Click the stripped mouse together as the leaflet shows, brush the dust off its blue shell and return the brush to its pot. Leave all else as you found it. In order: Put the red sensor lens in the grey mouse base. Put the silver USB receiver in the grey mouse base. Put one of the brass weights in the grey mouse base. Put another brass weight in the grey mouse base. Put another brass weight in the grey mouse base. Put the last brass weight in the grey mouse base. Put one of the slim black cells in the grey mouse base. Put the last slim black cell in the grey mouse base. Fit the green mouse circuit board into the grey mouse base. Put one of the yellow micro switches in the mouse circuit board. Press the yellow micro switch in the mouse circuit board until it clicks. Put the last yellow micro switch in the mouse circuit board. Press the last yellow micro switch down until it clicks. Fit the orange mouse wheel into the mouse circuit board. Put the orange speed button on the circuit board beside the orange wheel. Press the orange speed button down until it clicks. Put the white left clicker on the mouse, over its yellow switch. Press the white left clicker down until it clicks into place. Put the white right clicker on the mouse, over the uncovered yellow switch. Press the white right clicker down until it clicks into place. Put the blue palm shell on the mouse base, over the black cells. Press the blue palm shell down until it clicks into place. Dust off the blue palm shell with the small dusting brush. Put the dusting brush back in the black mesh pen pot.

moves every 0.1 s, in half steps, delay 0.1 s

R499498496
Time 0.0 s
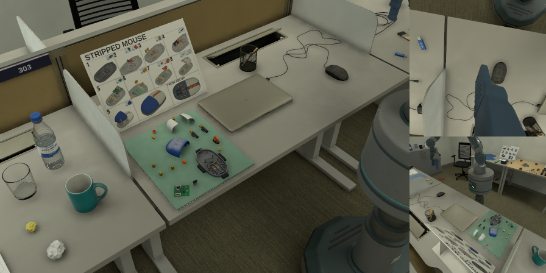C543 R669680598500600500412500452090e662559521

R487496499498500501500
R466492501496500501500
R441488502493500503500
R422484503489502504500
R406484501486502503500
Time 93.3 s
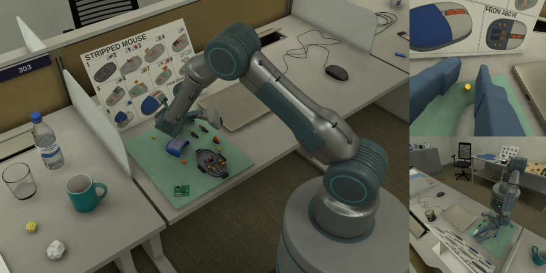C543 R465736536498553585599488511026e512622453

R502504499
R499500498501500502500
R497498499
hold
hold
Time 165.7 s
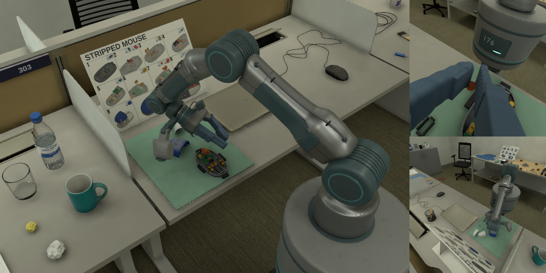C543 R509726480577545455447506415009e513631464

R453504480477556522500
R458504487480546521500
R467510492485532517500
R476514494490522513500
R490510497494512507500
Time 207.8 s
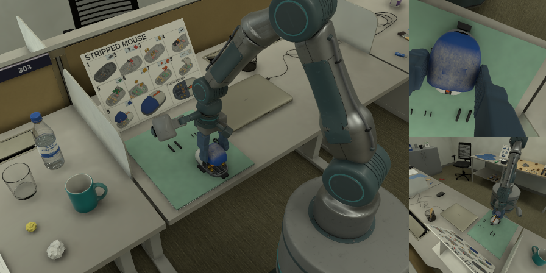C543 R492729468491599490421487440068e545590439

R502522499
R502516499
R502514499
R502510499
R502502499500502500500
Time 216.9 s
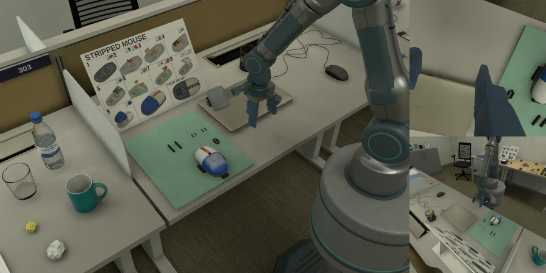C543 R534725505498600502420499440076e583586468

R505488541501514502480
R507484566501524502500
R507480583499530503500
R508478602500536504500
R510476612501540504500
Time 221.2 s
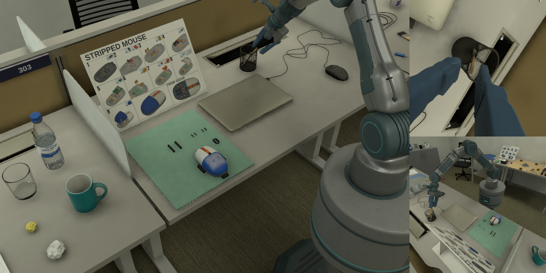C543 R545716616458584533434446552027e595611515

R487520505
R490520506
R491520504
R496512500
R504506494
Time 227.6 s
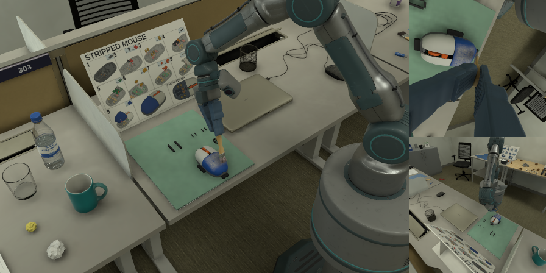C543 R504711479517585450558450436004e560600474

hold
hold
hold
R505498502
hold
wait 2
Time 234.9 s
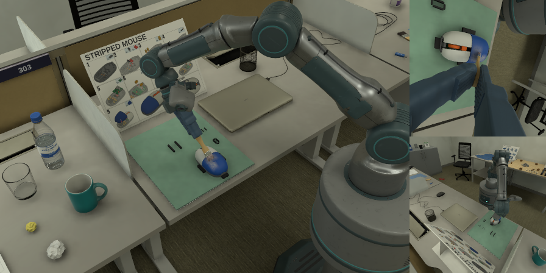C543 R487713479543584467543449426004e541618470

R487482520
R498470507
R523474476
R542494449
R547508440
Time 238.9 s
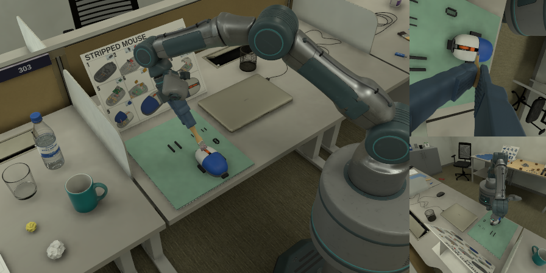C543 R483708485543585468544450425004e539621473

R520490535506522504500
R530484559509534507500
R538480575512544508500
R544478588514552509500
R547478596514558509500
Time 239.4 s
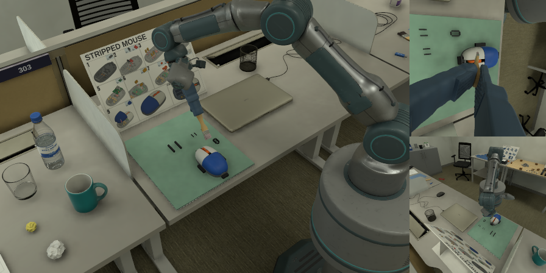C543 R489705498529589464522457413004e547614478

R548476599514560507500
R548478599512562508500
R549480601512562508500
R549478601512562508500
R549478601511564506500
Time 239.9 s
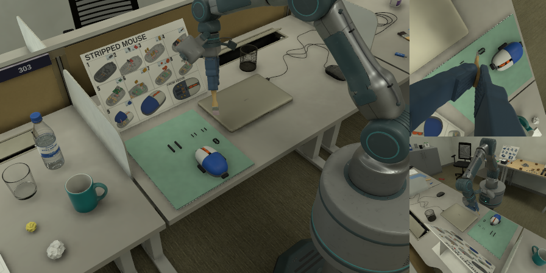C543 R502700525503594465473467410004e564604487

R549480601509564507500
R550482603507564508500
R550482603507564508500
R550482603507566508500
R550484603507566508500
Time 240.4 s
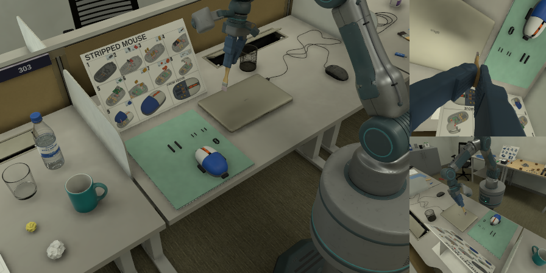C543 R515695552479595476428468438004e579600494

R550486605506566510500
R548486606506566510500
R548486606504566511500
R548486606504566511500
R550486605504566511500
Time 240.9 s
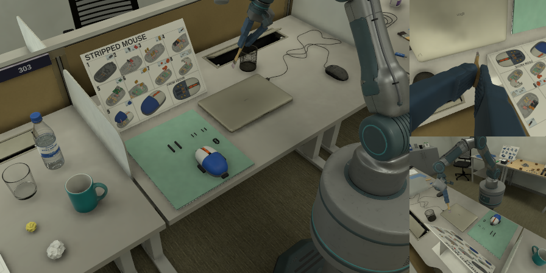C543 R529692583461592500408461494004e591599500

R550488605503566514500
R550490605503568514500
R550494603503566514500
R542502589503558514500
R535514572504546511500
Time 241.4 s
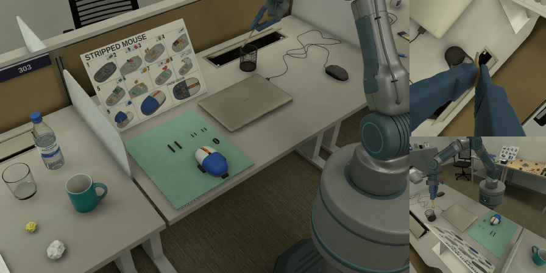C543 R542690607457587523423451541004e596601505

R519528542505528507500
R506530515503512503500
R497522499
hold
hold
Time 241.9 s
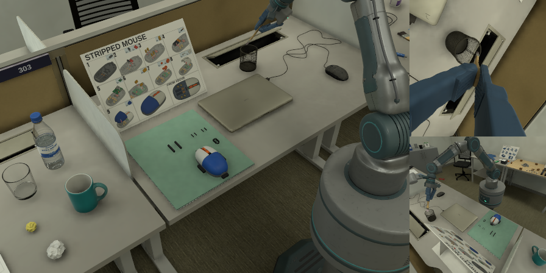C543 R546696616458585532434447553004e598604509

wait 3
R498496494
hold
R498496494
R499498496
hold
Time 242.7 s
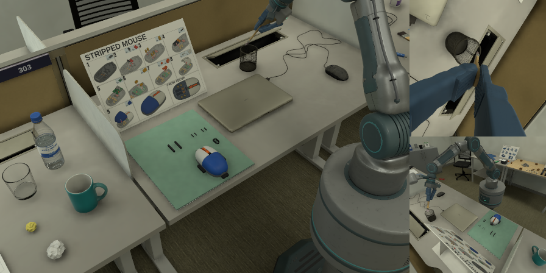C543 R546696615458585532433447553004e597604509

hold
R499518496
R499542496
R499560496
R500562496
R500560496
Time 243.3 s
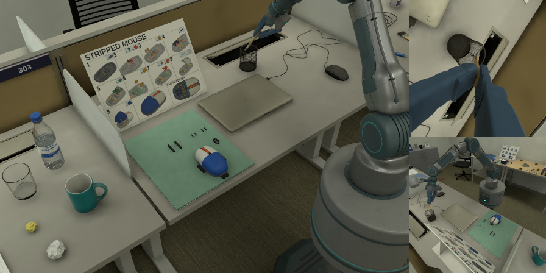C543 R545704615458585532433447553004e597607512

R499558498
R494554500
R491544504
R489530504
R491518504500500500518
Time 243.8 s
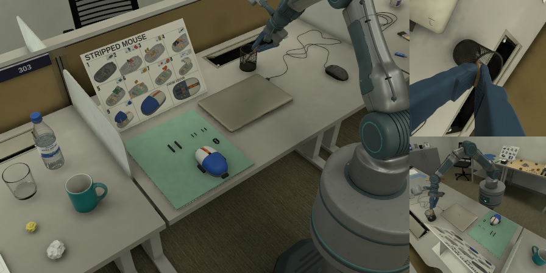C543 R544719615458585532433447553004e595613517

R494508502
hold
hold
hold
hold
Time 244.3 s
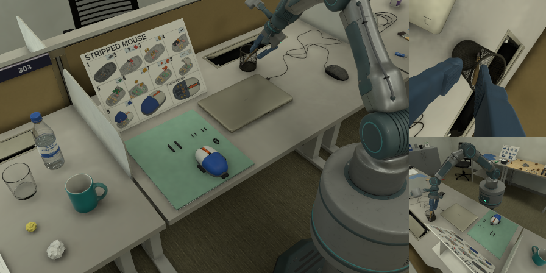C543 R543722617458585532433447553024e594615519

R496496500
R494492500
R499484498
R510474492
R517462484
R520448481
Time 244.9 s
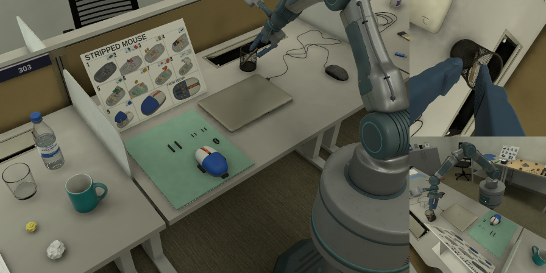C543 R543720616458585532433447553024e594614518

R520428481
R519412484
R515404488
R509406490499500498536
R506420493
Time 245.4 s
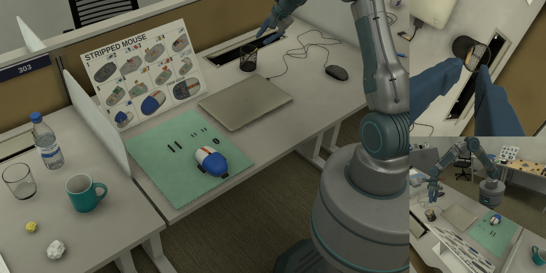C543 R548701613458585532434447553024e598604509

R502440495
R501466497
hold
hold
hold
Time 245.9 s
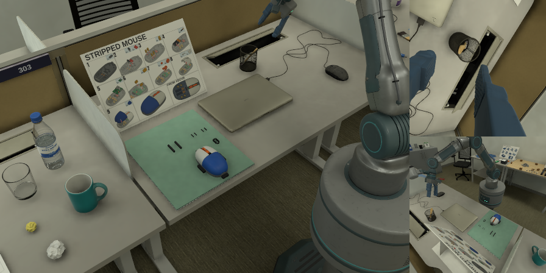C543 R549688612459585532433448553060e600600505

hold
hold
hold
hold
hold
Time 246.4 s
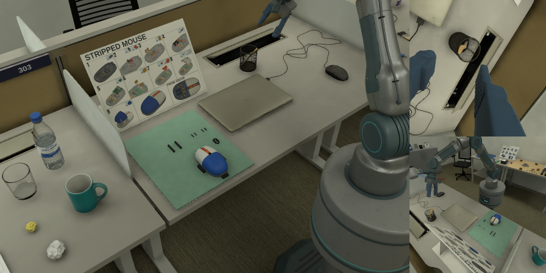C543 R549689612458585532433448553060e600600505

hold
hold
hold
hold
hold
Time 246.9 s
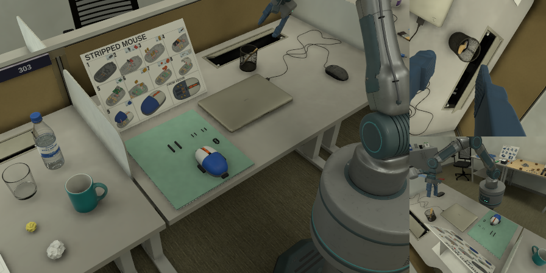C543 R549689612458585532433448553060e600600505

done
